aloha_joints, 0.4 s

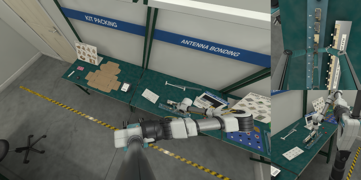R joints 17 109 -78 130 58 -33 99, 200 -530 45, 0 1 -100, 54 -84 0, 14, tips 0 -14 200, 12 7 200, -11 7 200. Torso joints 458. Base. Camera 35 -22 1161, 41 -6 -91, -16 -99 -1
[0.295, 1.910, -1.360, 2.277, 1.009, -0.583, 1.725, 0.08, 0.000, -0.014, 0.200, 0.012, 0.007, 0.200, -0.011, 0.007, 0.200, 0.458, 0.000, 0.000, 0.000]

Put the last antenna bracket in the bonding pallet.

[0.275, 1.839, -1.177, 2.324, 1.070, -0.757, 1.493, 0.08, 0.000, -0.013, 0.200, 0.012, 0.007, 0.199, -0.012, 0.007, 0.200, 0.458, 0.000, 0.000, 0.000]
